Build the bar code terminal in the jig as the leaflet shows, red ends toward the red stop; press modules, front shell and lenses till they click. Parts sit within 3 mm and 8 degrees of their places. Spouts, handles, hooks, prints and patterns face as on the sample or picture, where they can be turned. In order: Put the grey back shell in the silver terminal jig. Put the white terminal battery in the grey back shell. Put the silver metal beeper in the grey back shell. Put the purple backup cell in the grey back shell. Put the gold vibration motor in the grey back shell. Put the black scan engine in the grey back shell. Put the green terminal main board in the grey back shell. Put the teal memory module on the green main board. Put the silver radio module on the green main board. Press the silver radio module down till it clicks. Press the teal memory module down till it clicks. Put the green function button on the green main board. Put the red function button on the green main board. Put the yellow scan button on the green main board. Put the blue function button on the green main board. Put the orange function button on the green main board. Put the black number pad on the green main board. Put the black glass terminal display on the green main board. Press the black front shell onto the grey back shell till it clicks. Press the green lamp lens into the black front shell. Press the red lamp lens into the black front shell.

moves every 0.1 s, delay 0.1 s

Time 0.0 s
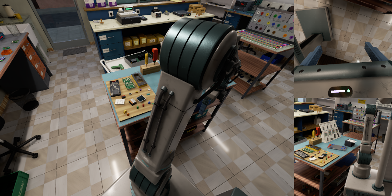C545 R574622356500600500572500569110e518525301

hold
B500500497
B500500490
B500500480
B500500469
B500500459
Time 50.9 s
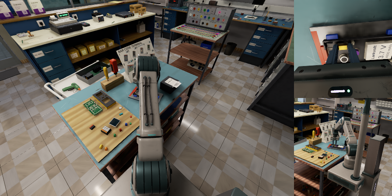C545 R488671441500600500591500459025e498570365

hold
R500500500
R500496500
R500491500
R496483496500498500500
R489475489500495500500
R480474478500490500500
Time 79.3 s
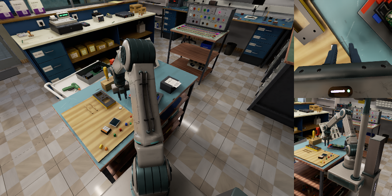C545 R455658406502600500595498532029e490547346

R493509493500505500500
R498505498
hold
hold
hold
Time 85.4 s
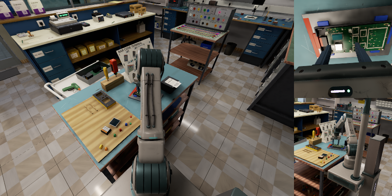C545 R490665432499600501592501460060e501560358

R511503495
R505504498
R501507499
R501509499
R501513499
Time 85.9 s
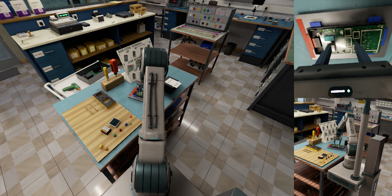C545 R494666431496600502591504460059e505559357

R501518499
R501520499
R501522499
R501523499
hold
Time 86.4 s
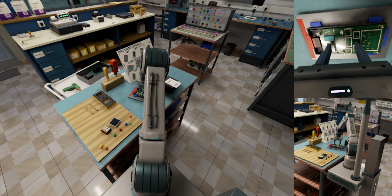C545 R494667432494600504591507460060e505559359

hold
R501515499
R501508499
R501501500
R502495503
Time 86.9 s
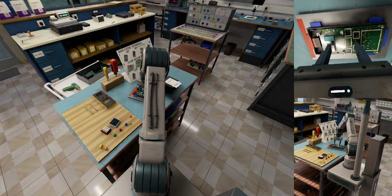C545 R494666431495600502591506460060e505558357

R506494511
R508497517
R507502515
R503505508
R501507502
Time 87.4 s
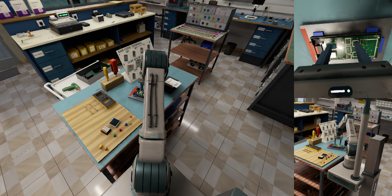C545 R497665436497600501591504459060e505562359

R500509500
R501513500
R501518500
R501521500
R501523500
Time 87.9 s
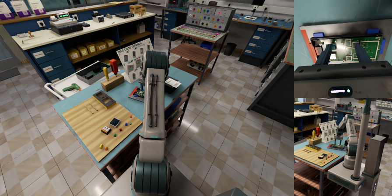C545 R497666438495600503591506460060e506563362

R501524500
hold
hold
R501516500
R501509499498499497500
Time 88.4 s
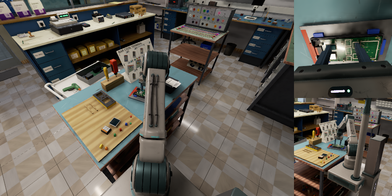C545 R497667438494600503591507460060e506564362

R499495496498498497500
R497481490499494497500e499485489
R488474476500485498500
R480478461501476499500
R475488454500471499500
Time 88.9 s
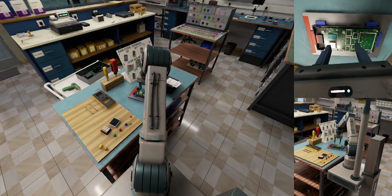C545 R494659430496600502597504474060e506557356

R475494452500470499500
R475498452500470500500
R474499451500470500500
R474500452500470500500
R474500452500470500500
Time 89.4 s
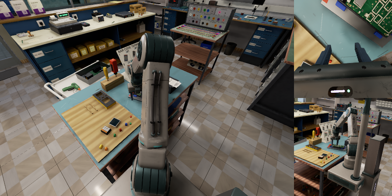C545 R480657404497600501595503530060e504542341

R475500452500470499500
R475500452500470499500e497487480
R474500452500470499500
R475500452500470500500
R474500451500470499500
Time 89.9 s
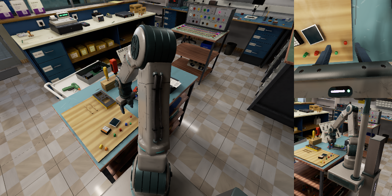C545 R466656378498600500564501577060e502534330

R475501452500470499500
R474502452500470499500
R475504453500471499500
R478506458500474499500
R482509465500478500500
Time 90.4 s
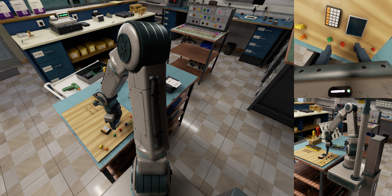C545 R452658352500600500514500599060e496530321

R488511477500486500500
R493511487500493500500
R497507495499497500500
hold
hold
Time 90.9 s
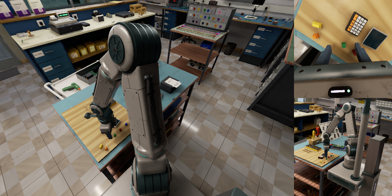C545 R448662343501600500495500600060e491530321

hold
R504505501501502500464
R507511502501503500500
R507514501500503500500
R505515501500502500500
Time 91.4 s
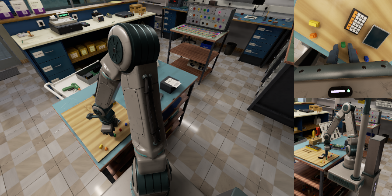C545 R450665344501600501498499600024e490531323

R503514500e494507512
R501512500
R500508500
R500505500
hold
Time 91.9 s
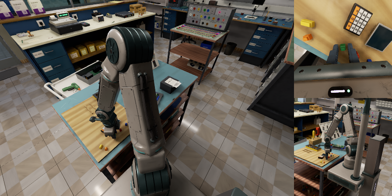C545 R451671344501600500499500600024e487534328

R500501500
hold
hold
R500500500500500500486
hold
hold
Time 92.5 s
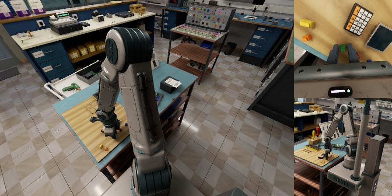C545 R451672344501600501499499600013e487535328

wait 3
R500499500
R500494500
R501487501
R504477506500501500500
R508471514500502500500
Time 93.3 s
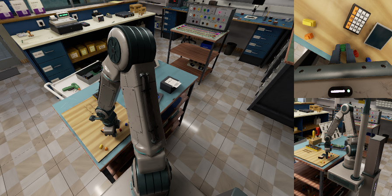C545 R451668344501600501499499600012e489533326

R515473527500504500500
R521479539500506500500
R524486545500507500500
R526492547500507500500
R526496547500507500500
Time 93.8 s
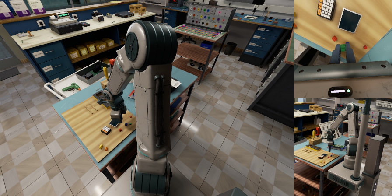C545 R461656362500600501509499600012e500530322

R527498547500507500500
R527499547500507499500e517513521
R527499547500507499500
R526499547500507500500
R526498547500507500500
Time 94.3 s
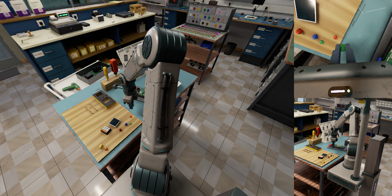C545 R475655387501600500522500598012e509536332

R526498547501507500500
R526499547501507500500
R526500547500507499500
R525502546500507499500
R523506541501506500500
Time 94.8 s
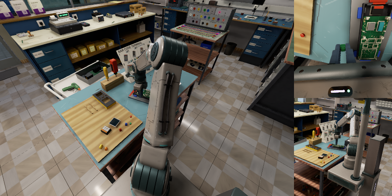C545 R489655413501600499534501594012e515546344

R519508533501505500500
R513509522
R506510512500502500500
hold
R500502501
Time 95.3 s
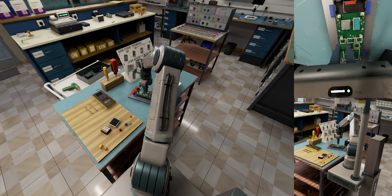C545 R497659426501600499541501591012e518556353

hold
hold
R499505499
R498509499501499500500
R498511499
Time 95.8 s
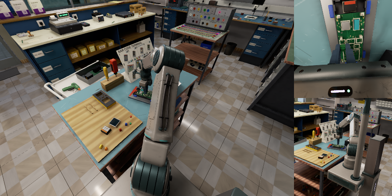C545 R497661426501600500541500591012e517556354

R499511499500500500500
R500508500
R500505500
R500503500e504502501
R500502500
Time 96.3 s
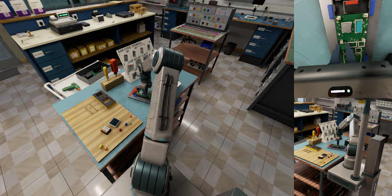C545 R496665425501600500540500591012e517558355

R500503500
R500503500
R500502500
hold
hold
R500500500500500500511
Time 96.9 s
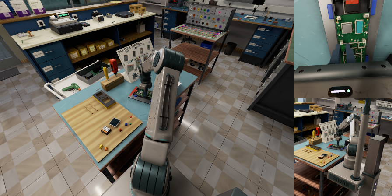C545 R496666426501600500540500591012e518559356

hold
hold
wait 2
R500499500
R500496500
R500491500
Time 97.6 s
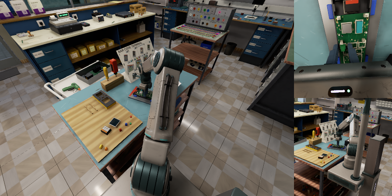C545 R496666426501600500540500591023e518559356

R498485496500501500500
R494479488500503500500
R487478477500506500500
R480483465500510500500
R476490458500512500500
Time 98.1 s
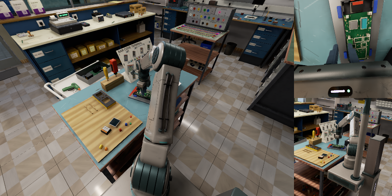C545 R492657419501600500546500589023e516552350

R475495455500512500500
R475499454500513500500
R474501454500513500500
R474501454499512500500
R475501455499512500500e486485479
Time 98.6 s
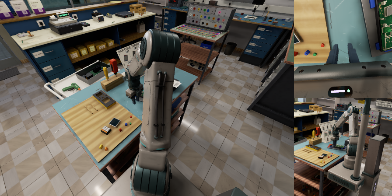C545 R479656394501600501566499575023e507539336

R475501455500513500500
R475502455500513500500
R475503454499512500500
R475504455499512500500
R477506459500511500500
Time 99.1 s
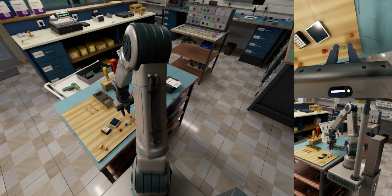C545 R465657370502600500582499558023e498532325

R480509464500510500500
R485511474500508501500
R492511485
R497508493499501500500
R499504498
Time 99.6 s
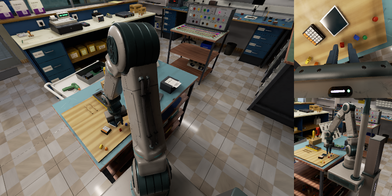C545 R457662356501600501589499546023e490530320

hold
hold
hold
R501505497
R502510494500500501500
R502514493
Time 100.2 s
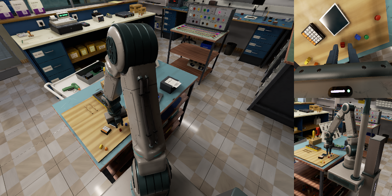C545 R457664355501600500589499546023e489531321

R502515495
R501514498
R500512499
R500509500
R500506500
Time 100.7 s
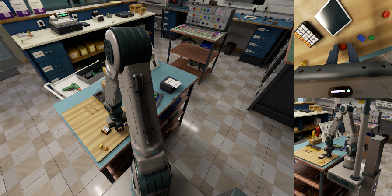C545 R458671353500600500589500546023e486533326

hold
hold
hold
R501500500500499500486
hold
R500500500
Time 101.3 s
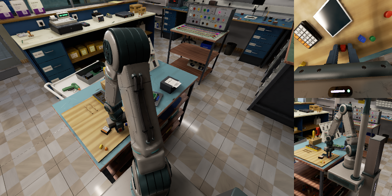C545 R458672353500600500588500547012e486534327

hold
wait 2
R500496500
R500490500
R502482504
R505474510500498500500
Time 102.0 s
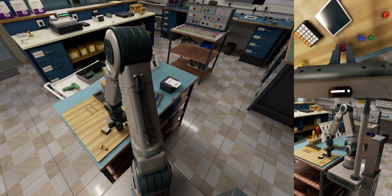C545 R458669353501600500588500547013e487533326

R511471521500495500500
R518475534500492500500e524497497
R522483543500490500500
R524490548500490500500
R524494548500489500500
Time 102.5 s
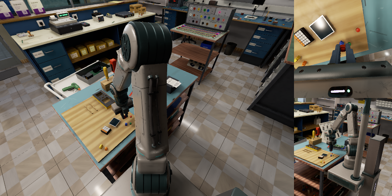C545 R466657369500600500582500558013e497530322

R525497548500489500500
R525499548501489500500
R525499548501489500500
R525498548501489500500
R525498549500489500500e519520525
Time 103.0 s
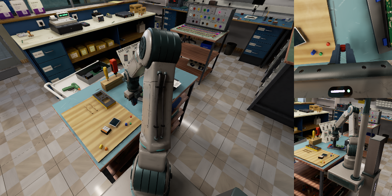C545 R480655395500600500568500573013e507537334

R525499548500489499500e519523526
R524499548501489499500
R524500548501489500500
R524501548500489500500
R523504545500490500500
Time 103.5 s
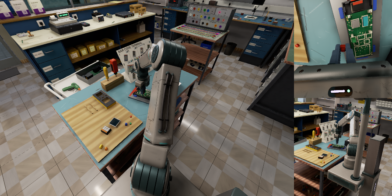C545 R493655421500600500551500586013e516550348

R520506539501491500500
R515508528501494500500
R509510517501496500500
R504509508
hold
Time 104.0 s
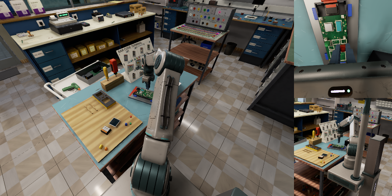C545 R501659437500600500540500592013e520564358

hold
hold
R500500500
R500501500
R499505500
R499509500
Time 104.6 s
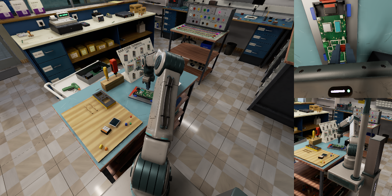C545 R501660437500600500540500592012e520564359

R499511500500501499500
R500510500
R500508500500500500500
R500505500
R500503500
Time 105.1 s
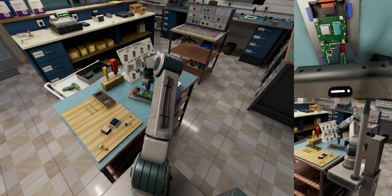C545 R501665437501600500541500591012e519567360

R499503499
R500503499
R500503500
hold
hold
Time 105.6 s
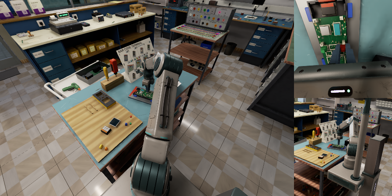C545 R501666437500600500541500591012e519567361

hold
R500500500500500500511
hold
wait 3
R500499500
R500498500
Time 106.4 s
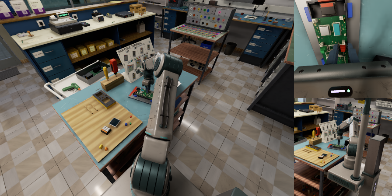C545 R501666437500600500541500591023e519568361

R500493500
R499486498500501500500
R494479489500504500500
R487476478500508500500
R479481466500513500500
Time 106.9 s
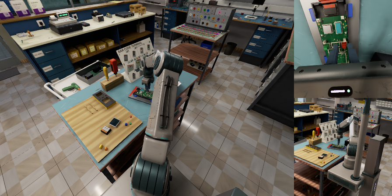C545 R500661435500600500543500590023e519563358

R473488457500518500500e489467475
R471495453499519500500
R472498451499519500500
R472500451500519500500
R471500452500520500500
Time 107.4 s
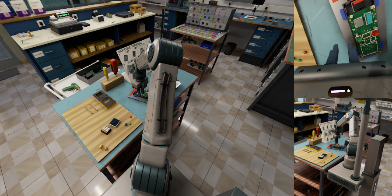C545 R487655413501600500568499573023e511547345

R471501452499520500500
R471501452499519501500
R471501452500519501500
R471500452500519500500
R471501452499519500500
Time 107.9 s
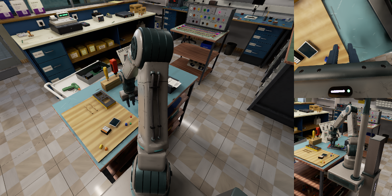C545 R471656387500600501590500544023e500535332

R471501452499519500500
R471501452500520500500
R471501451500520500500e486491478
R471501451499519500500e488493479
R471501452499519501500
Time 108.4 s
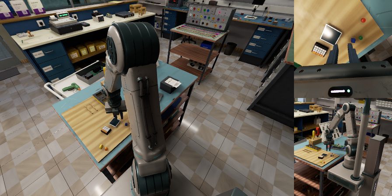C545 R455656361501600501600499509023e490529318

R471502452500519501500
R472504453500519500500
R474507457499518500500
R478510464499515500500
R486511476499510500500
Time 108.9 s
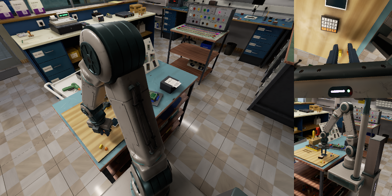C545 R440658336501600501597499475023e481527309

R492511487500505501500
R497507495500502501500
hold
R500500500
hold
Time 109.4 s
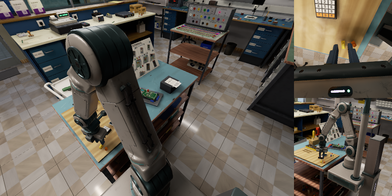C545 R436662329500600500594500465023e476528308

R500501500500500500497
R499505497500499500497
R498510494
R498513494500499499500
R499514496
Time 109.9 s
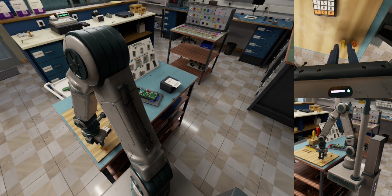C545 R435665328500600500594500466020e474529309

R500513498500499500500
R500511499
R500508500
R500505500
R500503500
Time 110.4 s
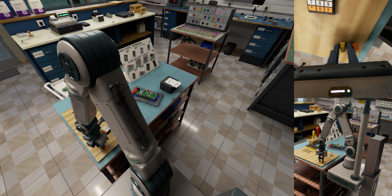C545 R435671327501600500594499467020e469532313

hold
hold
hold
R500499500500500500488
hold
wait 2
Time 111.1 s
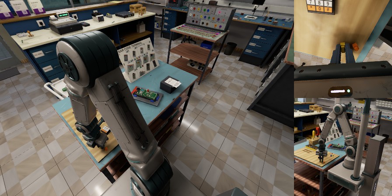C545 R435671327501600500594499467010e468533313

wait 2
R500497500
R500490500
R502481504
R507473512
R514472523500501500500
